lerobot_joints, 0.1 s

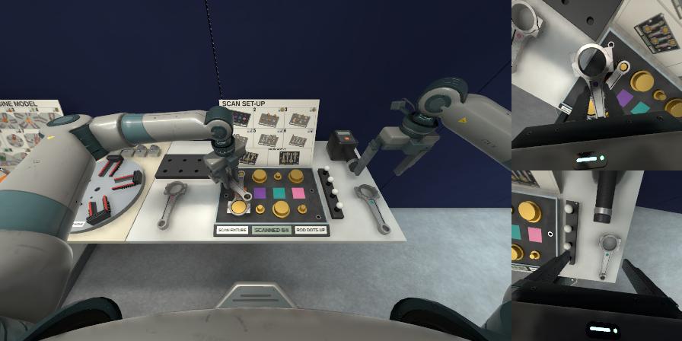R joints 63 67 -52 116 -94 105 -135, 505 -418 154, 0 0 -100, 0 -100 0, 128. L joints 80 30 -87 116 82 -92 -51, 512 93 79, -1 0 -100, 69 -72 0, 32. Torso joints 702. Base. Head 0 50. Camera 133 -1 602, 64 0 -77, 0 -100 0
{"right_j1.pos": 62.6, "right_j2.pos": 67.1, "right_j3.pos": -52.1, "right_j4.pos": 116.3, "right_j5.pos": -94.1, "right_j6.pos": 105.5, "right_j7.pos": -134.9, "right_grip.pos": 100, "left_j1.pos": 80.5, "left_j2.pos": 30.4, "left_j3.pos": -87.2, "left_j4.pos": 116.4, "left_j5.pos": 81.9, "left_j6.pos": -91.6, "left_j7.pos": -50.6, "left_grip.pos": 25, "t1.pos": 701.6, "forward.pos": 0.0, "left.pos": 0.0, "turn_left.pos": 0.0, "pan.pos": 0.1, "tilt.pos": 49.9}

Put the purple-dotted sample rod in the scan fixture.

{"right_j1.pos": 62.5, "right_j2.pos": 67.2, "right_j3.pos": -52.0, "right_j4.pos": 116.3, "right_j5.pos": -94.1, "right_j6.pos": 105.4, "right_j7.pos": -134.9, "right_grip.pos": 100, "left_j1.pos": 81.6, "left_j2.pos": 23.3, "left_j3.pos": -88.2, "left_j4.pos": 111.8, "left_j5.pos": 82.0, "left_j6.pos": -91.3, "left_j7.pos": -69.5, "left_grip.pos": 17, "t1.pos": 701.8, "forward.pos": 0.0, "left.pos": 0.1, "turn_left.pos": 0.0, "pan.pos": -0.1, "tilt.pos": 49.9}
